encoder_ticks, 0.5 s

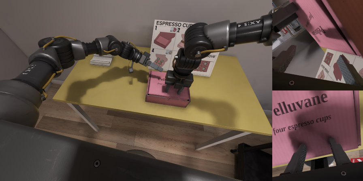R joints 109 10 -120 105 -60 11 2, 491 -96 98, 0 0 -100, 2 -100 0, 50. L joints 78 25 -94 73 -24 39 -78, 608 -4 125, -8 -92 -38, 75 19 -63, 91. Torso joints 698. Base. Camera 120 15 583, 56 13 -82, 22 -98 0
3283,2164,687,3240,1361,2177,2066,50,2930,2328,974,2875,1773,2486,1161,91,698,0,0,2048

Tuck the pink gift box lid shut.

3274,2164,685,3237,1362,2170,2063,50,2942,2475,993,3049,1754,2462,1172,91,698,0,0,2048
